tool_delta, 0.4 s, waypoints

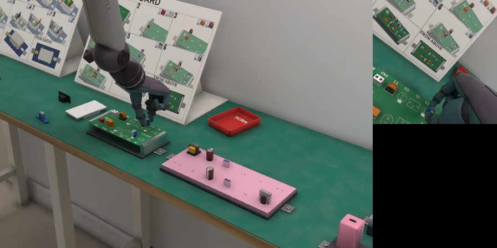R -91 663 1245, 1 100 1, 64 -1 77, 2, tips 15 34 125, 16 58 126, 6 43 71, -10 40 63, -21 39 57. Camera 726, 0 48 88, 100 0 0

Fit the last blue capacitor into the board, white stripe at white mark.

R503500505499500500498t500504499i501496499m500500500r500500501l500500500
